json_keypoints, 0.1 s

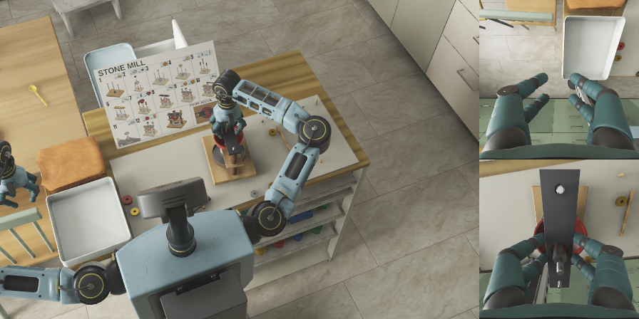R 488 -287 181, -1 0 -100, -12 -99 0, 34, tips 18 -25 130, 19 26 131, -19 26 131, -19 -25 130. L 402 359 300, 0 -1 -100, 0 -100 1, 31, tips 19 23 131, 19 -24 131, -19 -24 131, -19 24 131. Base. Camera -532 93 1649, 51 -21 -83, -38 -93 1
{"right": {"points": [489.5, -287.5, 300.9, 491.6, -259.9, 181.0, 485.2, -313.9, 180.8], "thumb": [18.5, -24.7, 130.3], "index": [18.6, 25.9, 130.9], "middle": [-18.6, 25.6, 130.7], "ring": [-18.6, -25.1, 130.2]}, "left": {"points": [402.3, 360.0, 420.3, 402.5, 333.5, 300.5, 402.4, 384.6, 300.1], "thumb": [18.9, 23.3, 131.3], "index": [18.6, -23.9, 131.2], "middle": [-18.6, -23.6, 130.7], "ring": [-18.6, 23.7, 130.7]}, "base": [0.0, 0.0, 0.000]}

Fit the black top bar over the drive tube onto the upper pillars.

{"right": {"points": [488.0, -286.8, 300.3, 489.3, -266.5, 180.4, 484.6, -305.9, 180.2], "thumb": [18.5, -13.7, 127.4], "index": [18.6, 7.3, 125.2], "middle": [-18.6, 7.0, 124.7], "ring": [-18.6, -6.5, 123.9]}, "left": {"points": [403.0, 359.8, 420.1, 403.1, 333.0, 300.4, 403.0, 384.5, 299.9], "thumb": [18.9, 23.5, 131.3], "index": [18.6, -24.3, 131.3], "middle": [-18.6, -23.9, 130.8], "ring": [-18.6, 24.1, 130.8]}, "base": [0.1, -0.2, 0.000]}
